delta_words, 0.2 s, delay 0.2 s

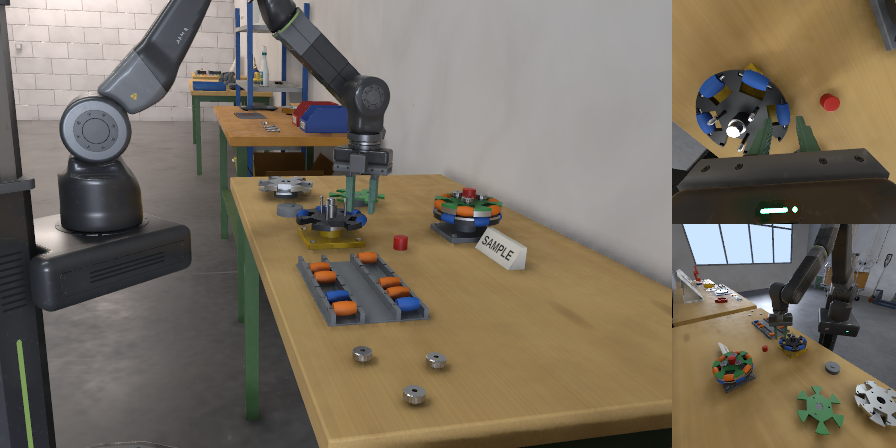R 62 307 1225, 0 100 0, 95 0 -31, 33. Base. Camera 388, 1 27 96, 100 -3 0

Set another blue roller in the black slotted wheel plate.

R left 11 up 17 near 82 cw 14 open 1
